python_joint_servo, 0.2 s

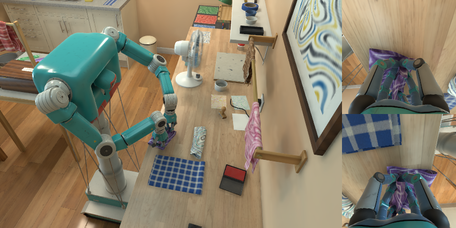R joints 28 2 -34 84 22 -100 -85, 410 -55 935, 1 9 -100, -62 78 6, 5, tips 0 -9 121, 5 0 119, 0 9 121, -10 0 121. L joints 53 22 -69 80 60 -78 -76, 431 68 937, -1 -9 -100, 78 63 -6, 5, tips 0 10 122, 7 0 120, 0 -8 121, -11 0 122. Torso joints 653. Base. Camera 669 -909 2011, -16 71 -69, 98 22 -1
right.servo_j([0.496, 0.036, -0.591, 1.458, 0.381, -1.743, -1.479])
right.gripper.move(0.005)
right.move_thumb(0.000, -0.009, 0.121)
right.move_index(0.005, 0.000, 0.119)
right.move_middle(0.000, 0.009, 0.121)
right.move_ring(-0.010, 0.000, 0.121)
left.servo_j([0.924, 0.386, -1.205, 1.399, 1.048, -1.353, -1.324])
left.gripper.move(0.005)
left.move_thumb(0.000, 0.010, 0.122)
left.move_index(0.007, 0.000, 0.120)
left.move_middle(0.000, -0.008, 0.121)
left.move_ring(-0.011, 0.000, 0.122)
torso.move(0.653)
base.move(0.000, 0.000, 0.000)

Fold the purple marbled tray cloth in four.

right.servo_j([0.501, 0.036, -0.589, 1.449, 0.383, -1.739, -1.482])
right.gripper.move(0.000)
right.move_thumb(0.000, -0.002, 0.117)
right.move_index(-0.003, 0.000, 0.114)
right.move_middle(0.000, -0.003, 0.114)
right.move_ring(0.003, 0.000, 0.114)
left.servo_j([0.927, 0.381, -1.204, 1.386, 1.050, -1.351, -1.331])
left.gripper.move(0.000)
left.move_thumb(0.000, 0.007, 0.121)
left.move_index(0.004, 0.000, 0.119)
left.move_middle(0.000, -0.004, 0.119)
left.move_ring(-0.004, 0.000, 0.119)
